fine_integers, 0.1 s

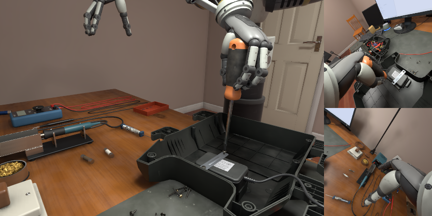R 591 -70 280, 0 0 -100, 100 0 0, 81, tips 13 -10 103, 18 89 104, 3 90 105, -11 90 102, -24 88 86. L 521 238 190, 15 -9 -98, -17 -98 7, 19, tips 12 -22 104, 20 -53 104, 5 -55 103, -9 -36 47, -18 -35 43. Camera 836 427 254, -61 -73 -30, -77 64 1
59104,-7050,28013,-22236,-22192,-39,8060,1252,-1035,10329,1775,8899,10427,330,8962,10528,-1055,8990,10218,-2368,8784,8577,52097,23847,18988,30431,-2535,2385,1926,1150,-2237,10364,2001,-5304,10409,536,-5541,10309,-885,-3591,4673,-1839,-3530,4304

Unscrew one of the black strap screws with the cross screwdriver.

59366,-6877,27919,-22229,-22186,2,8060,1252,-1034,10329,1776,8898,10428,330,8961,10529,-1056,8989,10218,-2368,8783,8577,51857,24002,16480,30586,-1965,2055,465,1522,-4408,9684,1834,-4710,10292,501,-4890,10092,-901,-3609,4637,-1805,-3531,4317
